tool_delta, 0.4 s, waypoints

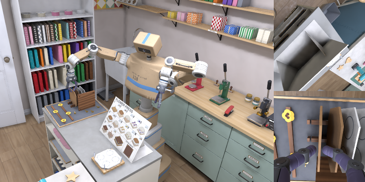R -515 1014 1830, 0 100 0, 80 0 60, 10, tips 0 -14 146, 0 13 146. L 179 843 1361, -22 91 -36, 0 -37 -93, 126, tips 0 96 131, 0 -96 133. Base. Camera 2031, 3 48 88, 100 -5 0

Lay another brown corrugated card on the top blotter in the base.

R500500500500500500490t500504500i500495500 L500500500t500501499i500500500 B500500500
